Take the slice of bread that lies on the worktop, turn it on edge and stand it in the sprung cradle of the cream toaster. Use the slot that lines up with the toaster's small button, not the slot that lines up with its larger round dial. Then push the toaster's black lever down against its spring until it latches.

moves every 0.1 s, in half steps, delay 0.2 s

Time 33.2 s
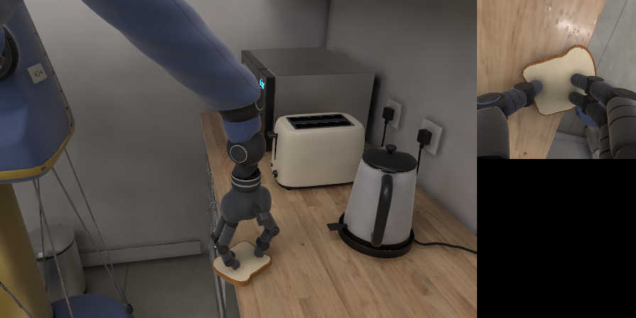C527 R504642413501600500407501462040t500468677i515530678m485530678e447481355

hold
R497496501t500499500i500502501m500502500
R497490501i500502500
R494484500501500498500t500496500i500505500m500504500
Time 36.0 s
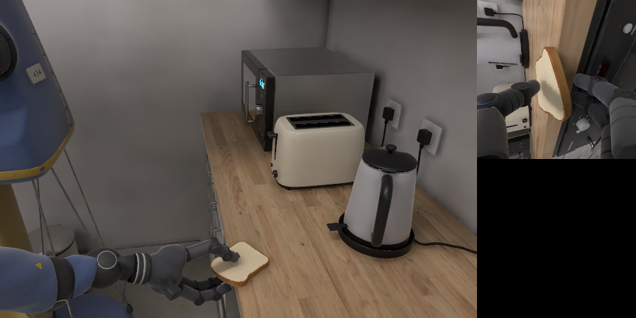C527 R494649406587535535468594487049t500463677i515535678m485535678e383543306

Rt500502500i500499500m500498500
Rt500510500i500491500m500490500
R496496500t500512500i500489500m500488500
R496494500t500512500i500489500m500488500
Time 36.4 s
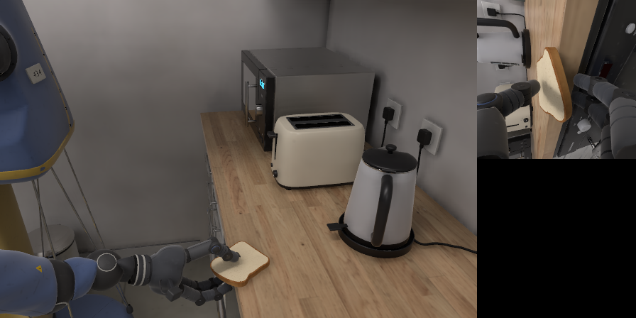C527 R494649406587534536468594487044t500466677i515533678m485532678e383543306

R496492500t500512500i500489500m500488500
R496492500t500505500i500489500m500495500
R496494500t500506500i500496500m500495500
R496494500t500504500i500495500m500496500
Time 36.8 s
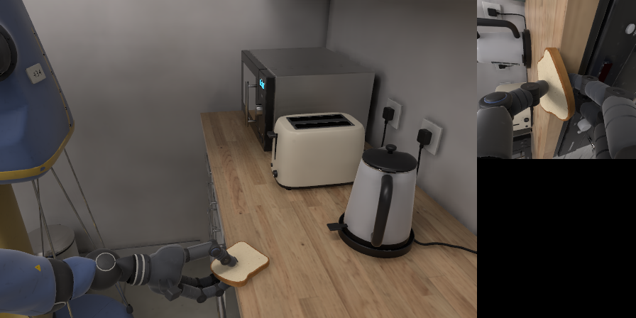C527 R493649406587534536468594487017t500480677i515520678m485519678e384542306

R496494500t500504499i500500499m500497500
R496494500t500507498i500496499m500495499
R495494502m500495498
R495494502t500506498i500496499
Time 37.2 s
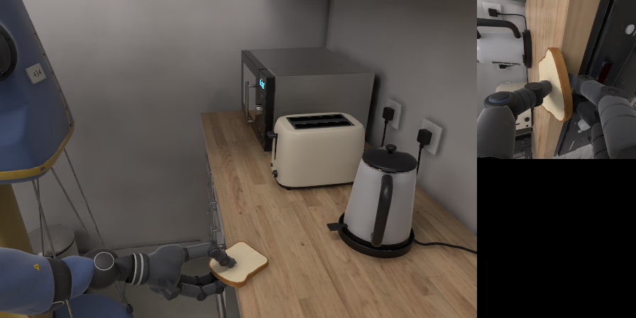C527 R493648406587534536468594487011t500483677i515516677m485516678e384541306

R496494500
R496494500i500498500
Rt500502499m500499500
hold
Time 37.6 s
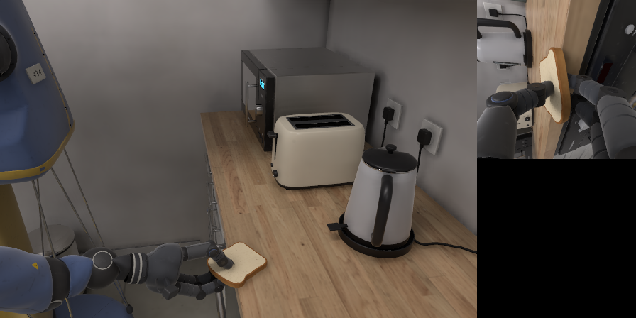C527 R492647406587534536468594487004t500487676i515513677m485513677e384540306

Rt500501500
Rt500500501i500501500
Rm500500501
hold
hold
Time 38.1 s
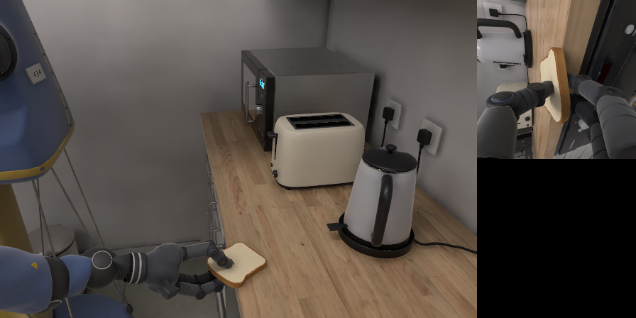C527 R492647406587534536468594487005t500486677i515514677m485513677e384540306

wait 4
Ri500499501
hold
hold
hold
Rm500499500
hold
hold
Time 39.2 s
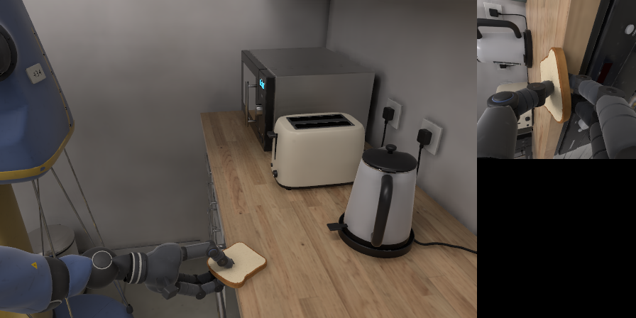C527 R492647406587534536468594487005t500486677i515514678m485513678e384540306

hold
hold
hold
hold
hold
hold
hold
hold
hold
hold
hold
hold
R497498501
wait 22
Re431540489
hold
R499496504
R499490508496496500500
R502480511490492503500e404536488
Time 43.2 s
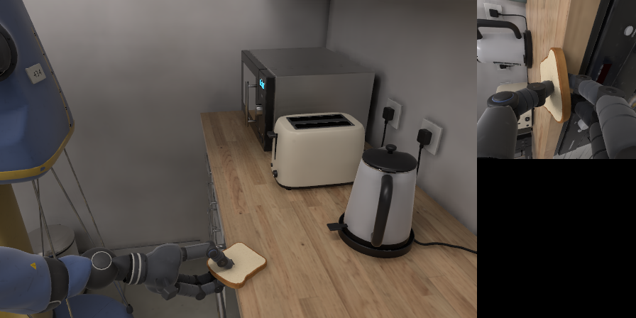C527 R492647405587534535469594487005t500486677i515514678m485513678e383540306

R504464517481484506500e380528483
R507446522471476508500e361524482
R513428528462468511500e349522482
R519412535452460514500e344524482
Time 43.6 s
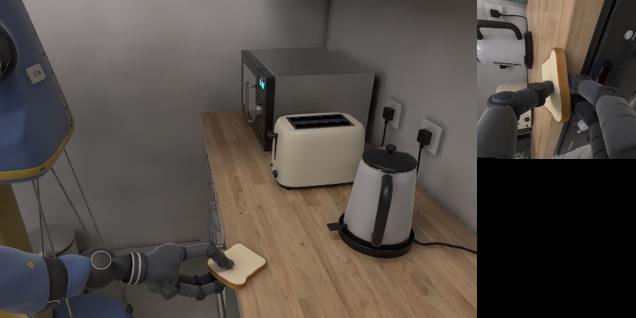C527 R493646404587535535469594484005t500486677i515514678m485513678e380538305

R525400541442454517500e354530484
R531388548433448520500
R537378554426442521500
R544366559419438523500
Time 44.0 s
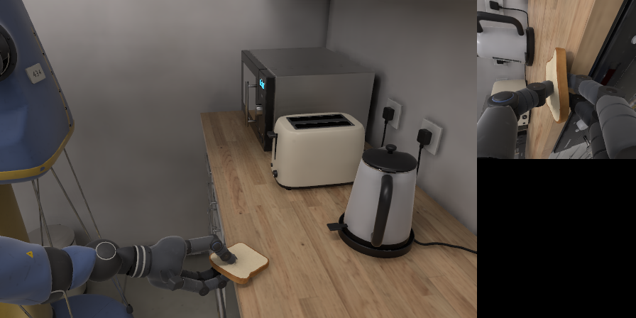C527 R495642405584539537469592476005t500486677i515514679m485513678e376536305

R557360566412434525500
R569354573405432526500
R585348576398430526500
R598344579393428524500
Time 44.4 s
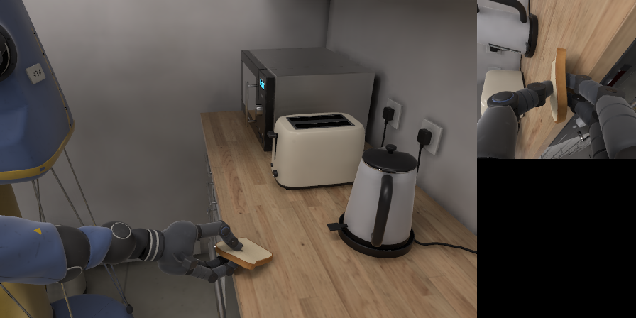C527 R499638412578546542469588463005t500486677i515514679m485513678e374537304

R608334583391430523500
R612324584389432523500
R609310590390436519500e773458587
R605298597394442516500m500499500
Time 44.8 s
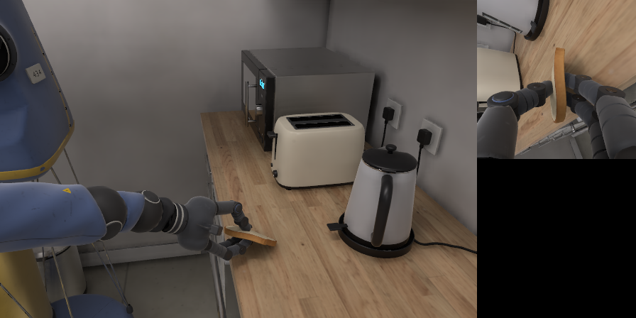C527 R505632423567558547473578443005t500486677i515514678m485513678e384542306

R596288604399448513500
R590278615405452509500
R581278620412458508500
R570284627421464505500e775344679
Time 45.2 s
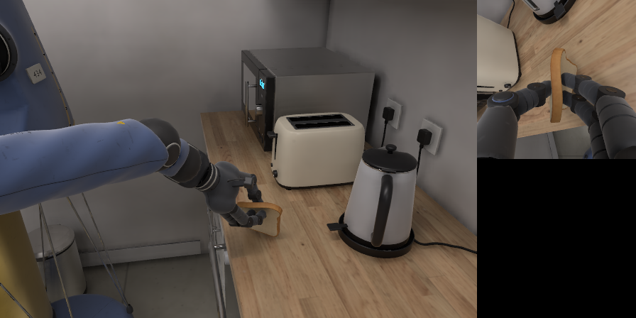C527 R514621437553573543483559421005t500486677i515514678m485513678e410541314

R557302628432470505500e738338685
R545324632445474505500
R536348631453478506500
R531368629459480506500
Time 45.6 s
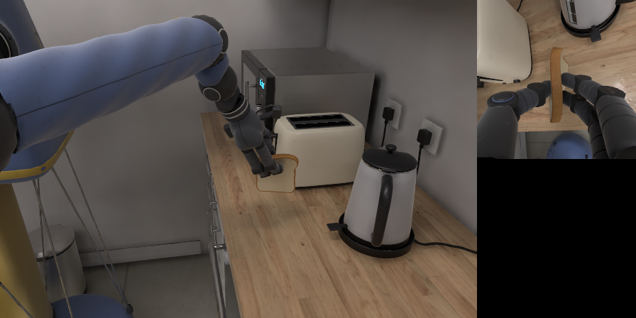C527 R523597454544586527498531405005t500486677i515514678m485513678e445522337

R527392623466482506500e611388667
R524414613474484507500e576392650
R528440602481488506500e544386629
R537462591486492503500e521386615
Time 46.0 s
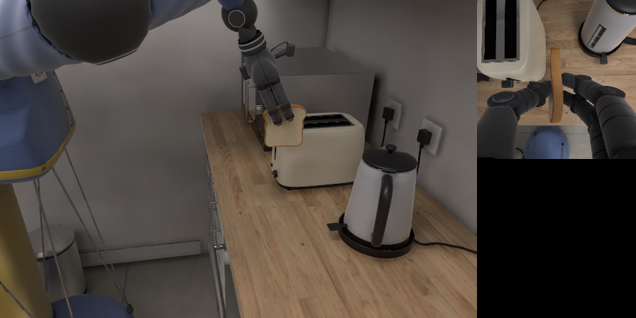C527 R530574476538592511511508401005t500486677i515514678m485513678e467498369

R549478587e510394610
R557494587498498499500e504408608
R561504587e504424610
R563506588e514458606
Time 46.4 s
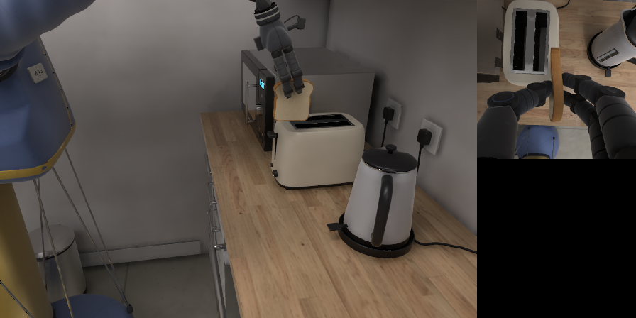C527 R539568495535593505515500401005t500486677i515514678m485513678e470475394

R561506587e528496596
R559508582e532516585
R548506567
R532504551501498498500
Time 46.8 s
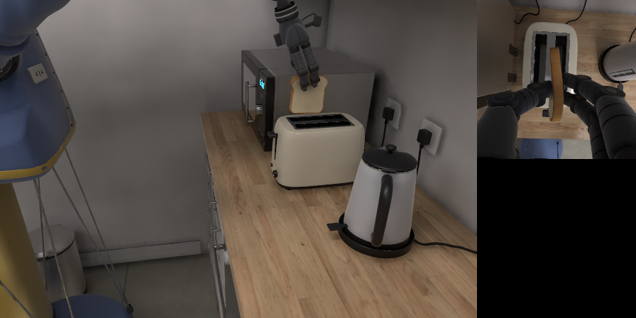C527 R552569513535594505515499401005t500486677i515514678m485513678e474469416

R515500529
hold
R497500503
hold
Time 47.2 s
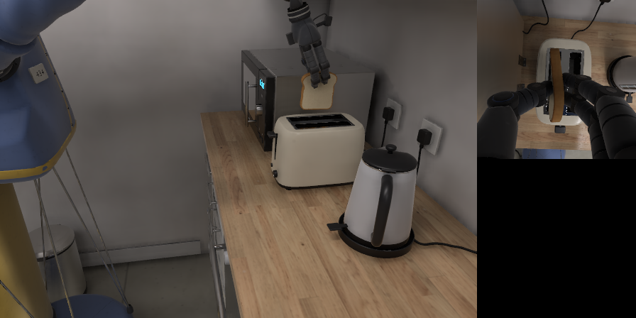C527 R559570521535594505516499401005t500486677i515514678m485513678e476470423

hold
R496498505
hold
hold
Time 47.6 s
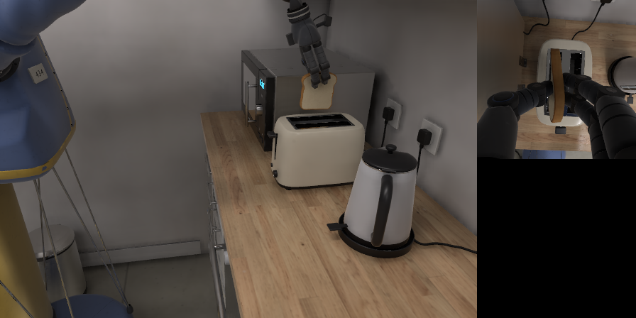C527 R559570521535593505516500401005t500486677i515514678m485513678e476470423

R497498501
R496504499500502500500
R494510498
R493518497500504500500
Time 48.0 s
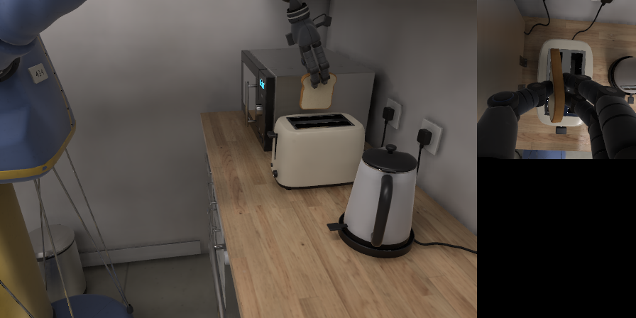C527 R559570521536593506516500401005t500486677i515514678m485513678e476471422

R493524497
R494528498500502500500
R496530500500502500500
R496536500
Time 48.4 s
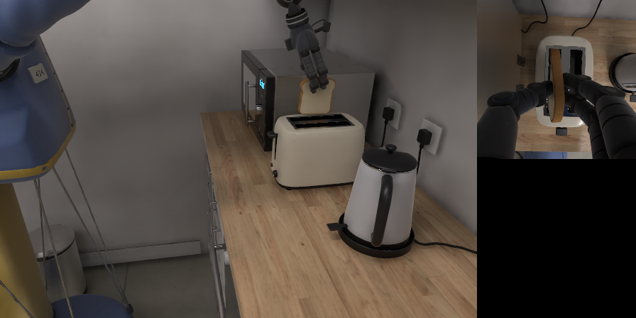C527 R558575520535593505514500401005t500486677i515514678m485513678e478473422

R495540502
R497544501
R497546501
R497544501
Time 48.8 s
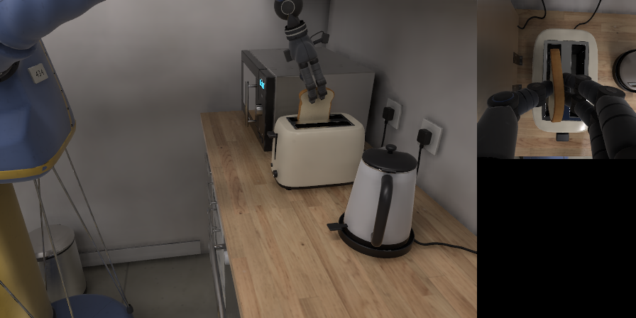C527 R558584520535593504513500401005t500486677i515514678m485513678e480478422

R497538503
R497526501
R496516500
hold
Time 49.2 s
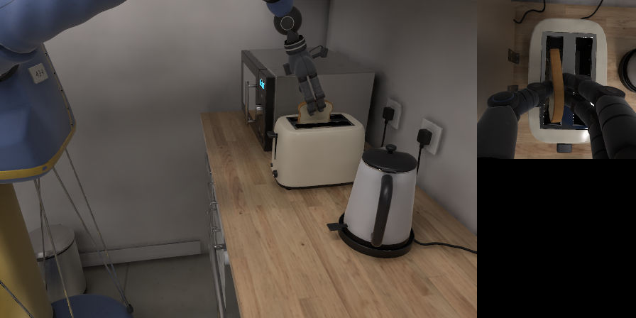C527 R558593520535593504513500401005t500486677i515514678m485513678e482483422

hold
hold
hold
hold
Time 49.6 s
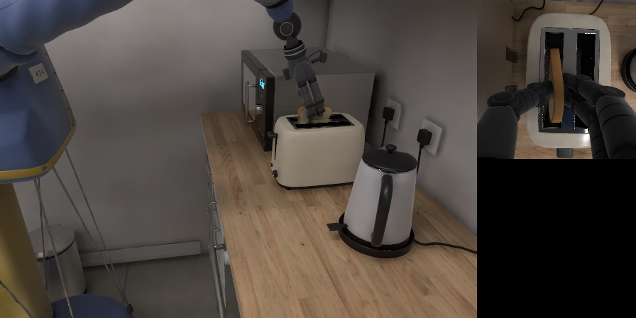C527 R558595520535593504513500401005t500486677i515514678m485513678e482483422

hold
Rt500495500i500504500m500505500
R497498503t500488500i500510500m500511500
Rt500486500i500513500m500514500
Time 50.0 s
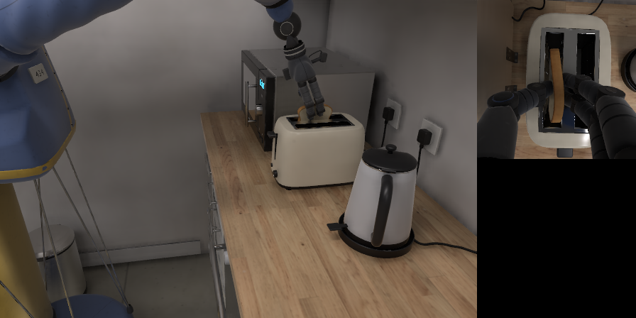C527 R558595520535593504513500401005t500486677i515514678m485513678e482483422

hold
hold
hold
hold
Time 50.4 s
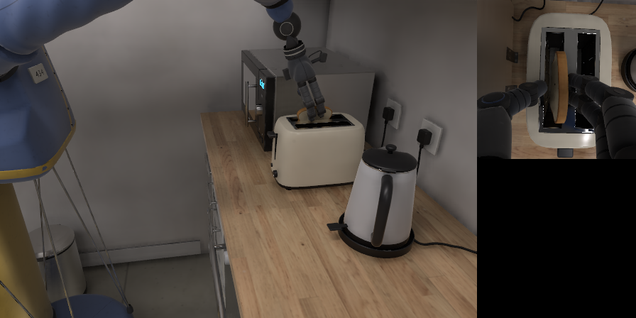C527 R558595520535593504513500401031t500472677i515526679m485526678e482483422

hold
hold
R496484500501498498500e497492497
R491470501502498494500
R483452500501498492500
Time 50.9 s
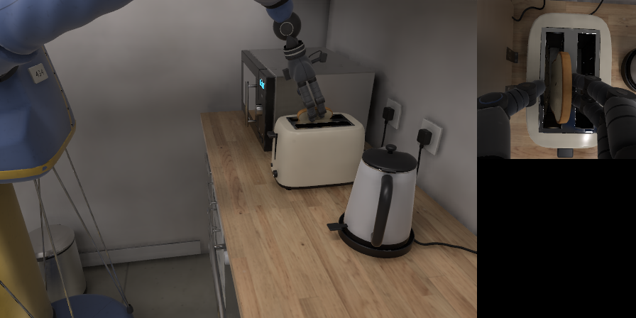C527 R558595520535593505513500401033t500471677i515527679m485527679e482482422

R473448498501496492500
R458454497501496492500
R438470494
R417482493
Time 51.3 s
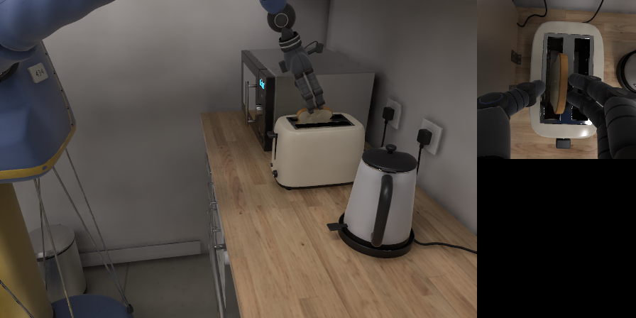C527 R554585519541591507515500401033t500471677i515527679m485527679e478476417

R405492492500498500500e485484473
R403504491e485486477
R411510492
R427528494
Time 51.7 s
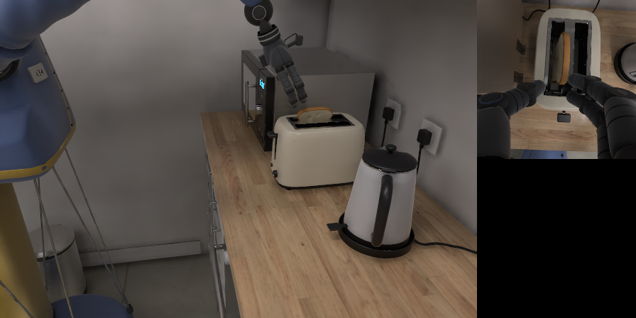C527 R537583517542590507517500401033t500471677i515527679m485527679e474472411

R446544495
R461558496
R469560497
R475550499
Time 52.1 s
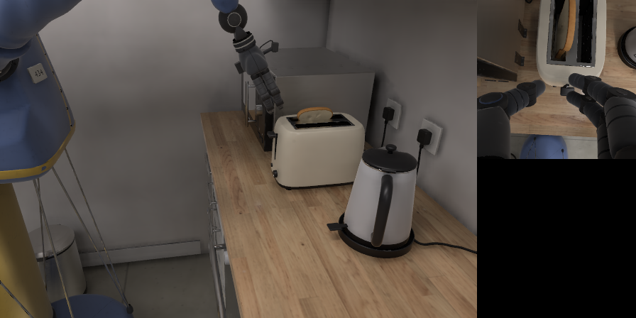C527 R524590516542590507517500401033t500471677i515527679m485527679e476475410

R478534501
R487516501
hold
hold
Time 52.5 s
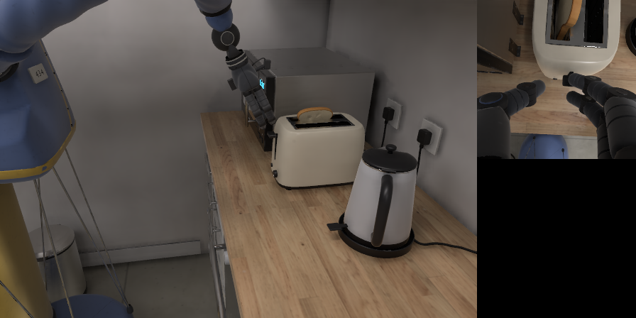C527 R519600515542591507517500401033t500471677i515527679m485527679e478479410

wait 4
R497498503
hold
hold
hold
R497506501
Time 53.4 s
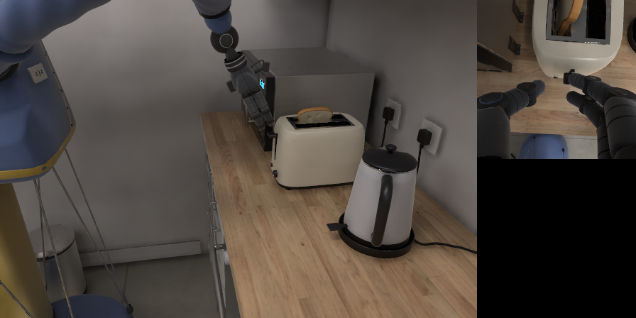C527 R519600515542591507517500401033t500471677i515527679m485527679e478479410

R497514501e505508504
R497526501
R497530503
R497538501
R497538501
